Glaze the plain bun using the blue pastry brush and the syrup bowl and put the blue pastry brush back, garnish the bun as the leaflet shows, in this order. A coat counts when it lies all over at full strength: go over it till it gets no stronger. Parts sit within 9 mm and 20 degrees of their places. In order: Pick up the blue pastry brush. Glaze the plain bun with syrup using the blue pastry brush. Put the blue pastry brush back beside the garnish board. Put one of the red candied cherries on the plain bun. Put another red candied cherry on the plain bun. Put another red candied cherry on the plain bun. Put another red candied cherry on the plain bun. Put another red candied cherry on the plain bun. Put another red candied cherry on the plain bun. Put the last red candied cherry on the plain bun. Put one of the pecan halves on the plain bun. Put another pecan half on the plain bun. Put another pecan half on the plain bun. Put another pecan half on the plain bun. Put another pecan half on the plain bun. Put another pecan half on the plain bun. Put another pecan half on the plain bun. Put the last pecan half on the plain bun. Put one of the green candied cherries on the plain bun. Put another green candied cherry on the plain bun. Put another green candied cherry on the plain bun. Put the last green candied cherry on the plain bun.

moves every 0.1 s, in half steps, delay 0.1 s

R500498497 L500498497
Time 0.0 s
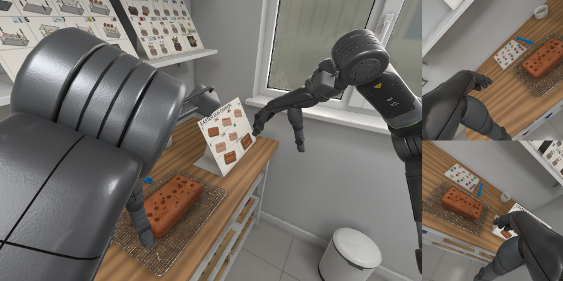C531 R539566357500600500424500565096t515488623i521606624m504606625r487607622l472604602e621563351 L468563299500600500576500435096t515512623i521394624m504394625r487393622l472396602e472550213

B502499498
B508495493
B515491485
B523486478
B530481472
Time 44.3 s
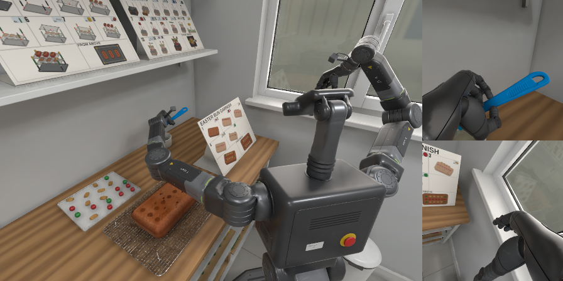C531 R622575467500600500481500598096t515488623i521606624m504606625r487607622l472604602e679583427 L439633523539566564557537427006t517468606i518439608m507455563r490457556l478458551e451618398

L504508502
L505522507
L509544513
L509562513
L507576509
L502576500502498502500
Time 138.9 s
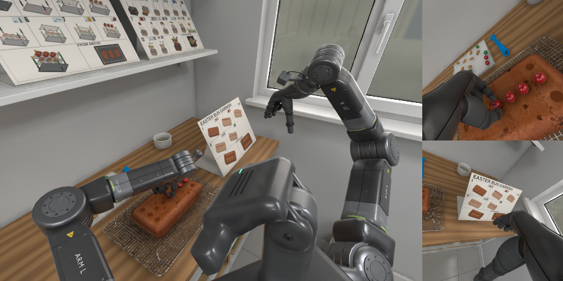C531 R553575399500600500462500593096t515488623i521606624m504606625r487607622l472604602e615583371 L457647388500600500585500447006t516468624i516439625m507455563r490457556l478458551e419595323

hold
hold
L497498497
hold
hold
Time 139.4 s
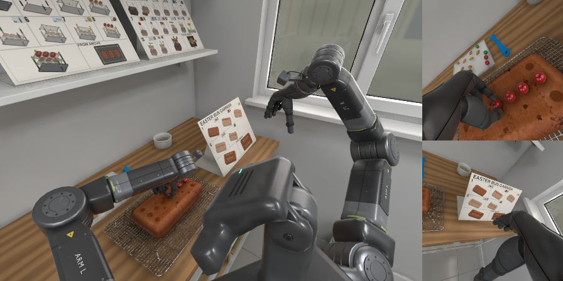C531 R553575399500600500462500593096t515488623i521606624m504606625r487607622l472604602e615583371 L457647388500600500585500447006t516468624i516439625m507455563r490457556l478458551e419595323

hold
L499496498t500495499i501505499
Lt500499500i500501500
Lt500501500i500499500
L498496496t500502500i500499500
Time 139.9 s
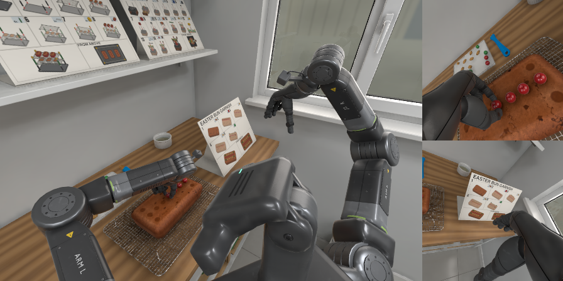C531 R553575399500600500462500593096t515488623i521606624m504606625r487607622l472604602e615583371 L457646388500600500585500447007t516469624i516438625m507455563r490457556l478458551e419595323

L498494496t500502500i500498500
L499490498t500503500i500497500
L499480498t500508500i500492500m500502503r500501504l500501503
L495468498t499511500i499488500m500501503r500501503
L472458497501502502500m500500506r500502507l501502506
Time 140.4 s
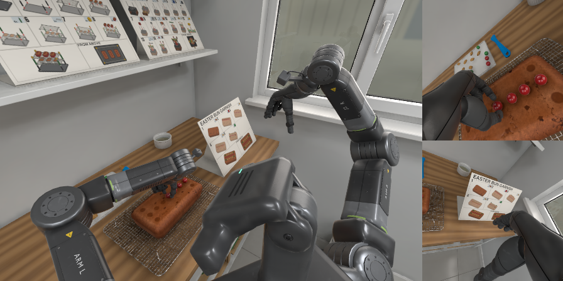C531 R553575399500600500462500593096t515488623i521606624m504606625r487607622l472604602e615583371 L457644388500600500585500447014t516473624i516434626m507455564r490458556l478459551e419594322

L444456497501504502500m500500506r500501504
L416470499502506499500t500502500m499500506l500500503e458494451
L401488500502510499500m499501505r500500502l500500502e453504447
L394498499500510500500e452512445
L394500499500510500500r500500502e458516447
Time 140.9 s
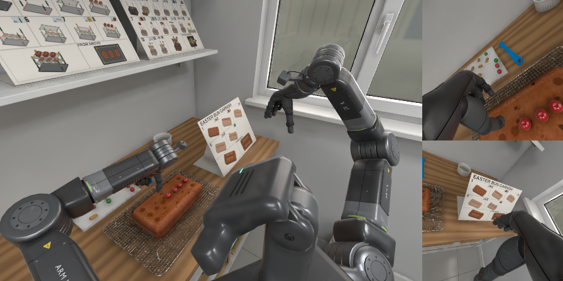C531 R553575399500600500462500593096t515488623i521606624m504606625r487607622l472604602e615583371 L441637389500600501582500443027t515482624i515424626m506456572r490459563l478460557e411592313

L394498500500510500500r500500502l501500501e463516449
L396502499500510500500l501500501e469516453
L396508499503510501500
L396516499503510501500
L399526500501508502500
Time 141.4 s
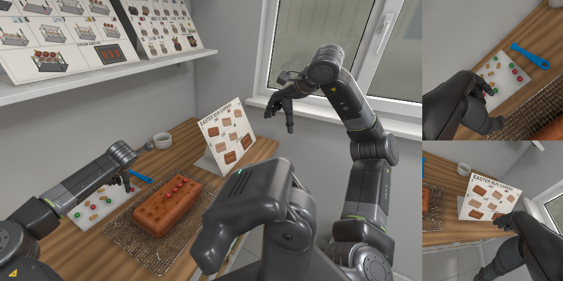C531 R553575399500600500462500593096t515488623i521606624m504606625r487607622l472604602e615583371 L413638389500600500577500436027t515482624i515424626m506457574r490459565l479461559e401597300

L402532501500508500500
L408542501500508500500
L411548499503508501500e488526484
L420556499503508501500e491526484
L431558499503506501500e493528490
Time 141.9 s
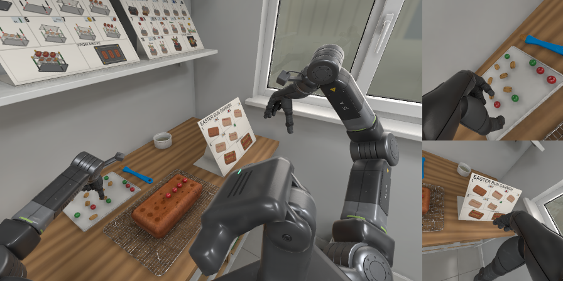C531 R552575399500600500462500593096t515488623i521606624m504606625r487607622l472604602e615583371 L387648390500600500571500430027t515482624i515424626m506457574r490459565l479461559e397604293

L455550499501504502500
L482534499
L497516499
hold
hold
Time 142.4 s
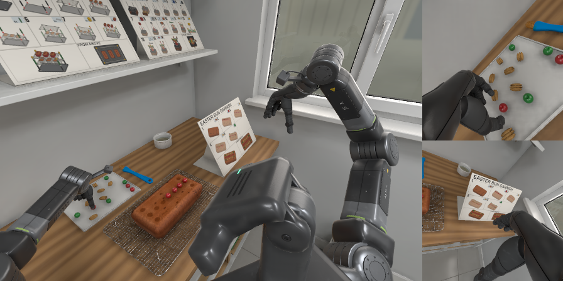C531 R552575399500600500462500593096t515488623i521606624m504606625r487607622l472604602e615583371 L377659390500600500569500427027t515482624i515424626m506457574r490459565l479461559e396609292

hold
L502498499
hold
hold
L504498500
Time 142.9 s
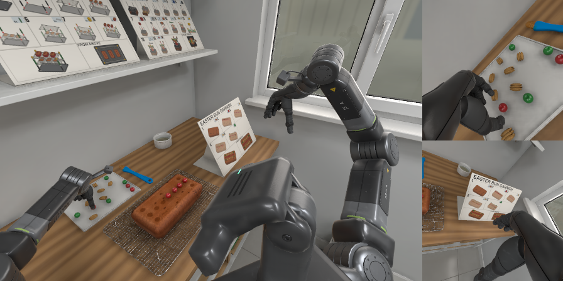C531 R552575399500600500462500593096t515488623i521606624m504606625r487607622l472604602e615583371 L377659390500600501569501428027t515482624i515424626m506457574r490459565l479461559e396609292

hold
hold
hold
L501516497499502498500t500494500i500506500
L501532497t500489500i500512500
